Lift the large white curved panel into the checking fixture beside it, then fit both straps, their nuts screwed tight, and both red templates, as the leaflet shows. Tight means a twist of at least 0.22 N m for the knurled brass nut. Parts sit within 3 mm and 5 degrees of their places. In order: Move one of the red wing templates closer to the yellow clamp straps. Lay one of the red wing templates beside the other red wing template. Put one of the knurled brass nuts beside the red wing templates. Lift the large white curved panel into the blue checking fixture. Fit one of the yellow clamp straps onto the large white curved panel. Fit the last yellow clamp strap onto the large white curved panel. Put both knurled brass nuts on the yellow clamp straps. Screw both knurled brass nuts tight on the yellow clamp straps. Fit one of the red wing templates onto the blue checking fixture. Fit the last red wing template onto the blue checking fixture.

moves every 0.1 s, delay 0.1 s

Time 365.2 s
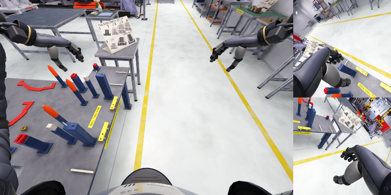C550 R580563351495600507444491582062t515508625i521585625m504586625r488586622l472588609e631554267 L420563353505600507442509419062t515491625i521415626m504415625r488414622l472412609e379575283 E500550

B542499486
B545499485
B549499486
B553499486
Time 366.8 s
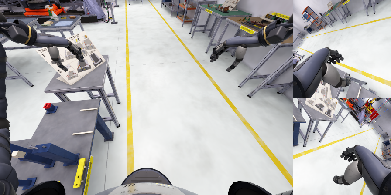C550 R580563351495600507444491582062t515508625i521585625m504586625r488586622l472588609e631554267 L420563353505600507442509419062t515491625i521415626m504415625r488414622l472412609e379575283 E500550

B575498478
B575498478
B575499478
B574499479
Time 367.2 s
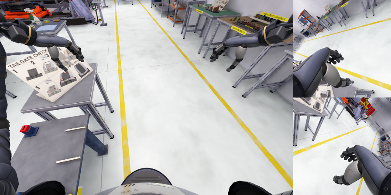C550 R580563351495600507444491582062t515508625i521585625m504586625r488586622l472588609e631554266 L420563353505600507442508419062t515491625i521415626m504415625r488414622l472412609e379575283 E500550

B573498477
B573498477
B572499480
B570499480
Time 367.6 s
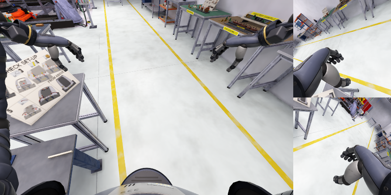C550 R580563351495600507444491582062t515508625i521585625m504586625r488586622l472588609e631554266 L420563353505600507442508419062t515491625i521415626m504415625r488414622l472412609e379575283 E500550

B568498478
B566498479
B563499482
R500500499 L500499499 B561499483
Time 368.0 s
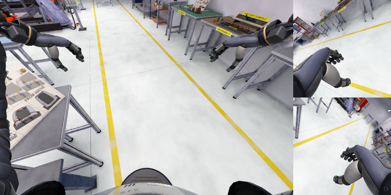C550 R580563351495600507444491582062t515508625i521585625m504586625r488586622l472588609e631554266 L420563353505600507442508419062t515491625i521415626m504415625r488414622l472412609e379575283 E500550

B559499482
L499500499 B556499483
B553499484
B550499485
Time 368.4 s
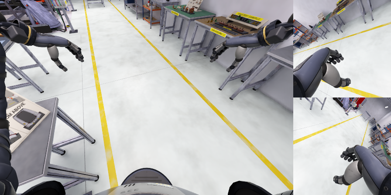C550 R580564350495600507444492582062t515508625i521585625m504586625r488586622l472588609e631554266 L420564353505600507442508419062t515491625i521415626m504415625r488414622l472412609e379575282 E500550

B546499487
B542499488
B539499489
B535499490
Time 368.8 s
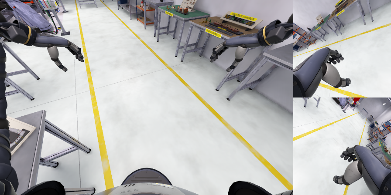C550 R580563351495600507444492582062t515508625i521585625m504586625r488586622l472588609e631554266 L420563353505600507442508419062t515491625i521415626m504415625r488414622l472412609e379575283 E500550

B531500492
B527500493
B523500493
B519500493
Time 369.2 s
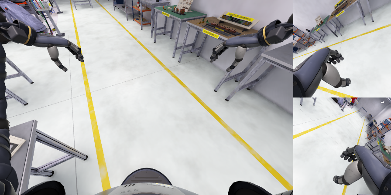C550 R580564350495600507444492582062t515508625i521585625m504586625r488586622l472588609e631554266 L420564353505600507442508419062t515491625i521414626m504415625r488414622l472412609e379575282 E500550

B515500495
B510500496
B505500497
hold
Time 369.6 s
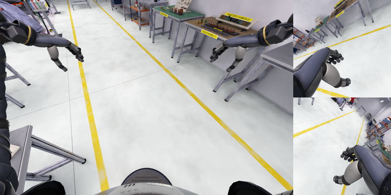C550 R580564350495600507444492582062t515508625i521585625m504586625r488586622l472588609e631554266 L420564353505600507442508419062t515491625i521415626m504415625r488414622l472412609e379575282 E500550

B503500500
B507500503
B512500507
B516500511
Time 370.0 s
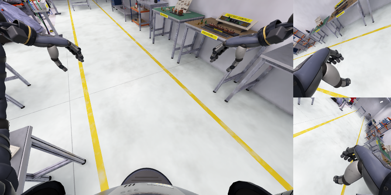C550 R580563351495600508444491582062t515508625i521585625m504586625r488586622l472588609e631554267 L420563353505600507442509419062t515491625i521415626m504415625r488414622l472412609e379575284 E500550

B520500515
B524500518
B528500520
R499500501 L499500500500499500500 B531501523
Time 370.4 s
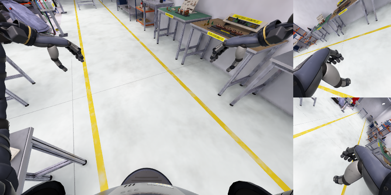C550 R580563351495600507444491582062t515508625i521585625m504586625r488586622l472588609e631554267 L420563353505600507442509419062t515491625i521415626m504415625r488414622l472412609e379575283 E500550

B535501525
B539501526
B543501528
B547501531
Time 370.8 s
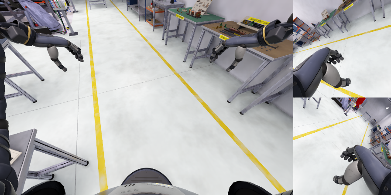C550 R580563351495600507444491582062t515508625i521585625m504586625r488586622l472588609e631554267 L420563353505600507442509419062t515491625i521414626m504415625r488414622l472412609e379575283 E500550

B550502533
B553502536
B556502536
B558502537
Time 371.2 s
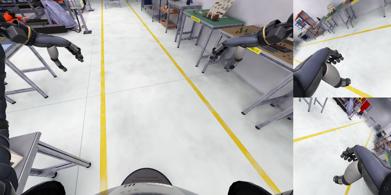C550 R580563351495600507444491582062t515508625i521585625m504586625r488586622l472588609e631554267 L420563353505600507442509419062t515491625i521414626m504415625r488414622l472412609e379575283 E500550

B561502540
B564503541
R499500501 B566503543
B567503543
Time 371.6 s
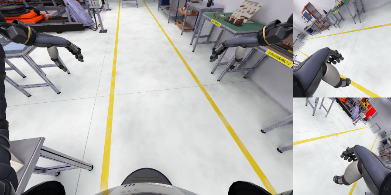C550 R580563351495600507444491582062t515508625i521585625m504586625r488586622l472588609e630554267 L420563353505600507442509419062t515491625i521414626m504415625r488414622l472412609e378575283 E500550

B569503543
B571503545
B572503546
B573504547
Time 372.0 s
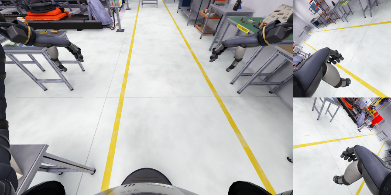C550 R580563351495600507444491582062t515508625i521585625m504586625r488586622l472588609e630554267 L420563353505600507442509419062t515491625i521414626m504415625r488414622l472412609e378575283 E500550

B574504548
B575504547
B576503546
B576503547
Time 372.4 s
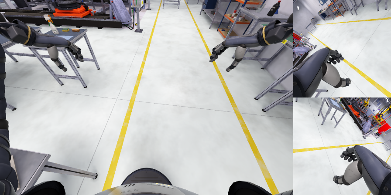C550 R580563351495600507444491582062t515508625i521585625m504586625r488586622l472588609e631554267 L420563353505600507442509419062t515491625i521414626m504415625r488414622l472412609e379575283 E500550

B575504548
L499500499 B574504549
B574504546
R498499499 B574503545
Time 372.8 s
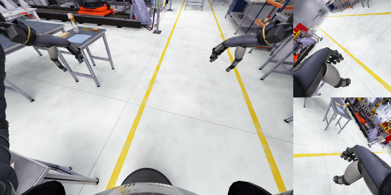C550 R580563351495600507444491582062t515508625i521585625m504586625r488586622l472588609e631554267 L420563352505600507442508419062t515491625i521414626m504415625r488414622l472412609e378575282 E500550

B572503545
B571504546
B570504545
B568503542
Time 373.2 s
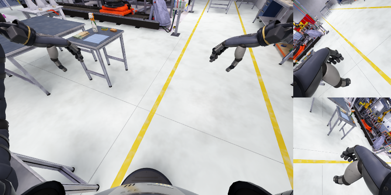C550 R580564351495600507444491582062t515508625i521585625m504586625r488586622l472588609e630554267 L419563352505600507442508419062t515491625i521414626m504415625r488414622l472412609e378575282 E500550

B565503540
B563503540
B561503538
B559503537
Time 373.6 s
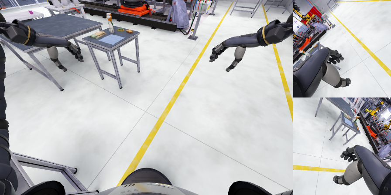C550 R580564351495600507444491582062t515508625i521585625m504586625r488586622l472588609e630554267 L420563352505600507442508419062t515491625i521414626m504415625r488414622l472412609e378575282 E500550

B556502535
L499500500 B553502532
B550502531
B547502529
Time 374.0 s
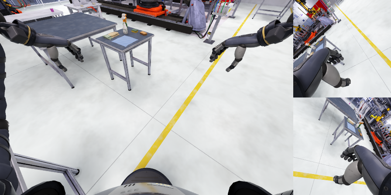C550 R580564351495600507444492582062t515508625i521585625m504586625r488586622l472588609e631554267 L420563353505600507442508419062t515491625i521414626m504415625r488414622l472412609e379575282 E500550

B543501525
B540501523
R501499498 B536501522
B532501519
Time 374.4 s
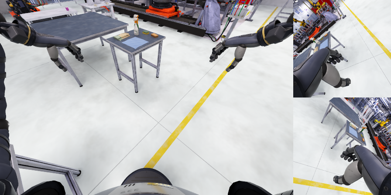C550 R580564351495600507444492582062t515508625i521585625m504586625r488586622l472588609e631554267 L420563353505600507442508419062t515491625i521414626m504415625r488414622l472412609e379575282 E500550

L501499499 B528501515
B525501513
B521500511
R501500499 B516500508
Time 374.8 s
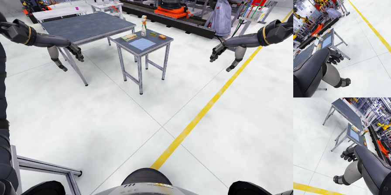C550 R580563351495600507444492582062t515508625i521585625m504586625r488586622l472588609e631554266 L420563353505600507442508419062t515491625i521414626m504415625r488414622l472412609e379575282 E500550

B512500506
B508500506
hold
hold
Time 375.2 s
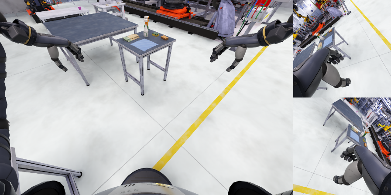C550 R580564351495600507444492582062t515508625i521585625m504586625r488586622l472588609e631554266 L420563353505600507442508419062t515491625i521414626m504415625r488414622l472412609e379575282 E500550

hold
hold
hold
hold
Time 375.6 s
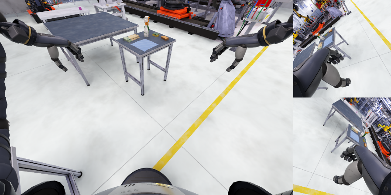C550 R580563351495600507444491582062t515508625i521585625m504586625r488586622l472588609e631554267 L420563353505600507442509419062t515491625i521414626m504415625r488414622l472412609e379575283 E500550

hold
hold
hold
hold
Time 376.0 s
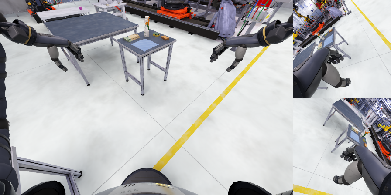C550 R580563351495600507444491582062t515508625i521585625m504586625r488586622l472588609e631554267 L420563353505600507442509419062t515491625i521414626m504415625r488414622l472412609e379575283 E500550

hold
B501500501
B504500503
B508500506
B512500509
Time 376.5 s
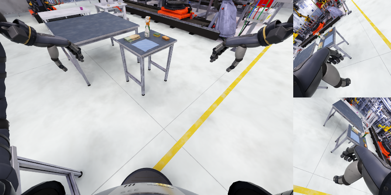C550 R580563351495600507444491582062t515508625i521585625m504586625r488586622l472588609e631554267 L420563353505600507442509419062t515491625i521414626m504415625r488414622l472412609e379575283 E500550

B516500512
B519500514
B523500516
B527500519
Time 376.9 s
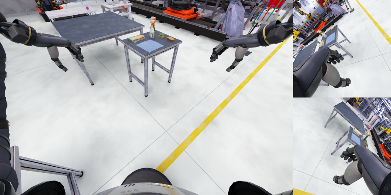C550 R580563351495600507444491582062t515508625i521585625m504586625r488586622l472588609e631554267 L420563353505600507442509419062t515491625i521414626m504415625r488414622l472412609e379575283 E500550

B530501523
R499501502 L499501501 B533501526
B537501528
B541501530
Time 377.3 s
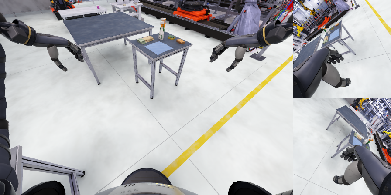C550 R580563351495600507444491582062t515508625i521585625m504586625r488586622l472588609e631554267 L420563353505600507442509419062t515491625i521414626m504415625r488414622l472412609e379575283 E500550

B544501534
B546501537
R499500501 B549502540
B552502542
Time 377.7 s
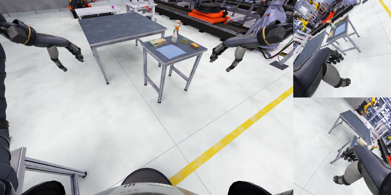C550 R580564351495600507444491582062t515508625i521585625m504586625r488586622l472588609e630554267 L420563353505600507442508419062t515491625i521414626m504415625r488414622l472412609e378575283 E500550

B555502543
B558502545
B560503548
B562503550
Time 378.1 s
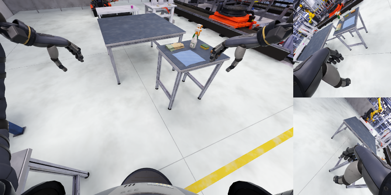C550 R580564351495600507444491582062t515508625i521585625m504586625r488586622l472588609e630554267 L420563353505600507442508419062t515491625i521414626m504415625r488414622l472412609e378575283 E500550

L498500500 B564503550
B566503551
B568504553
B570504555
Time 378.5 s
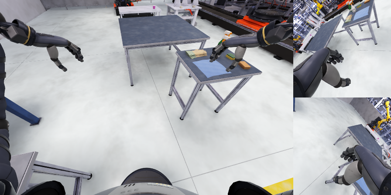C550 R580563351495600507444491582062t515508625i521585625m504586625r488586622l472588609e630554267 L420563353505600507442509419062t515491625i521414626m504415625r488414622l472412609e378575283 E500550

B571504555
B572504556
B573504557
B574504557
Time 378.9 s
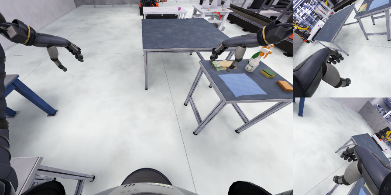C550 R580564351495600507444491582062t515508625i521585625m504586625r488586622l472588609e630554267 L420563353505600507442508419062t515491625i521414626m504415625r488414622l472412609e378575283 E500550

B575504558
B575505559
B575505560
B575505558
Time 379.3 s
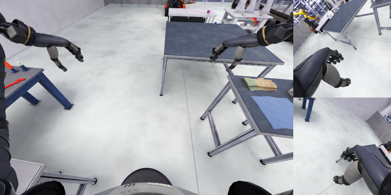C550 R580564351495600507444491582062t515508625i521585625m504586625r488586622l472588609e630554267 L420563353505600507442508419062t515491625i521414626m504415625r488414622l472412609e378575282 E500550

B575504557
L499500499 B575504557
B575505558
B574505558
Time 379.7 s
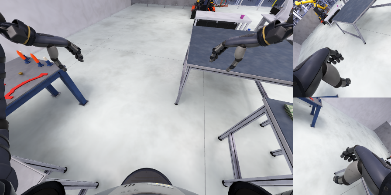C550 R580564351495600507444491582062t515508625i521585625m504586625r488586622l472588609e630554267 L419563352505600507442508419062t515491625i521414626m504415625r488414622l472412609e378575283 E500550

B573504555
B572504553
R499499499 B571504554
B569504553
